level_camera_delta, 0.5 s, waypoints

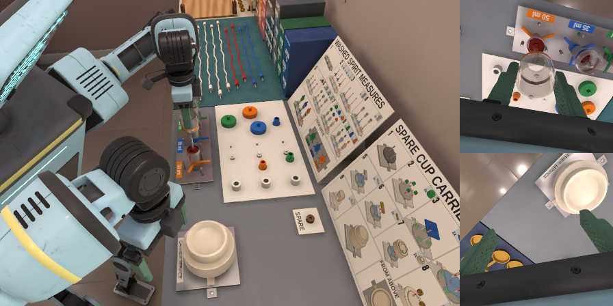R -138 517 279, 0 100 0, 41 0 91, 110. L -137 545 674, 0 100 0, -9 0 100, 47. Base. Camera 755, -3 71 70, 100 4 0

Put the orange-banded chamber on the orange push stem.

R500500500 L497530499500500501494
